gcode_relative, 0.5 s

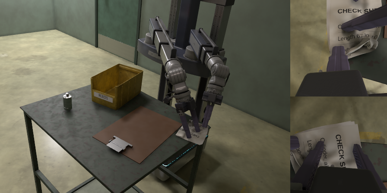R 606 550 16, 0 50 -86, 100 0 0, 54. L 522 554 18, 49 17 -86, 34 -94 0, 0. Camera 1398 955 623, -67 -58 -47, -68 72 9

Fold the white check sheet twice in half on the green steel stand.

T1 G91 G1 X-20.0 Y-13.3 Z0.1 A-0.2 B0.0 C-6.9 S54.4
T2 G91 G1 X-19.0 Y-2.6 Z0.0 A0.1 B-0.1 C-6.8 S0.0
